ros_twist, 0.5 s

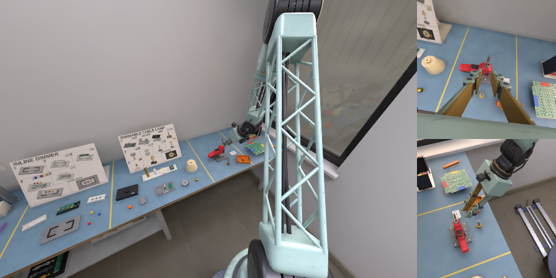R 746 -362 195, 59 2 -81, 4 -100 0, 28. Camera 57 169 866, 71 -38 -59, -47 -88 0

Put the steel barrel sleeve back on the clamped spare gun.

twist: {linear: {x: -0.080, y: 0.002, z: -0.133}, angular: {x: 0.01, y: 0.01, z: -0.06}}
gripper: {position: 0.080}
